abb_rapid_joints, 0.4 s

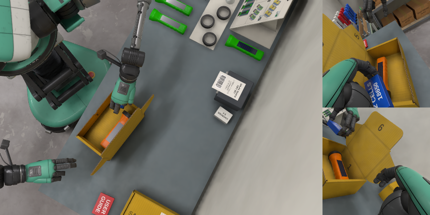R joints 78 74 -55 118 110 -42 -24, 524 -146 152, 22 36 -91, 48 77 42, 73, tips 15 3 125, 23 91 126, 6 91 125, -10 41 66, -21 39 60. L joints 125 72 -96 119 114 -63 -11, 462 161 157, -7 -5 -100, -52 85 -1, 66, tips 15 -6 124, 24 -87 126, 6 -86 125, -10 -42 56, -22 -41 51. Torso joints 148. Base. Camera 746 123 1339, -13 11 -99, 64 77 0
T_ROB_R: MoveAbsJ [78.0,74.3,-55.3,118.2,109.7,-42.3,-24.3], vmax, fine, tool0;
T_ROB_R: g_MoveTo 72.8;
T_ROB_R: Set_thumb [14.8,3.2,124.8];
T_ROB_R: Set_index [23.5,91.0,125.8];
T_ROB_R: Set_middle [6.2,91.1,125.5];
T_ROB_R: Set_ring [-9.5,40.5,65.7];
T_ROB_R: Set_little [-20.6,39.2,59.7];
T_ROB_L: MoveAbsJ [125.4,71.8,-96.0,119.2,113.7,-62.5,-10.7], vmax, fine, tool0;
T_ROB_L: g_MoveTo 65.5;
T_ROB_L: Set_thumb [15.2,-5.9,124.5];
T_ROB_L: Set_index [23.8,-86.5,125.7];
T_ROB_L: Set_middle [6.5,-86.2,125.1];
T_ROB_L: Set_ring [-10.4,-42.1,55.9];
T_ROB_L: Set_little [-21.9,-41.4,50.9];
Set_torso [148.1];
Set_base [0.0,0.0,0.0];

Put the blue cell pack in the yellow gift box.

T_ROB_R: MoveAbsJ [78.1,74.3,-55.2,118.3,109.7,-42.3,-24.2], vmax, fine, tool0;
T_ROB_R: g_MoveTo 73.2;
T_ROB_R: Set_thumb [14.9,2.9,124.8];
T_ROB_R: Set_index [23.5,90.8,125.8];
T_ROB_R: Set_middle [6.2,91.2,125.5];
T_ROB_R: Set_ring [-9.6,40.7,65.5];
T_ROB_R: Set_little [-20.4,39.2,59.9];
T_ROB_L: MoveAbsJ [119.1,56.0,-98.0,114.7,114.9,-55.3,-18.6], vmax, fine, tool0;
T_ROB_L: g_MoveTo 51.0;
T_ROB_L: Set_thumb [16.1,-18.1,124.3];
T_ROB_L: Set_index [23.4,-80.4,125.7];
T_ROB_L: Set_middle [6.3,-79.1,124.2];
T_ROB_L: Set_ring [-10.6,-42.4,55.7];
T_ROB_L: Set_little [-21.3,-40.9,51.7];
Set_base [-0.1,0.0,0.0];
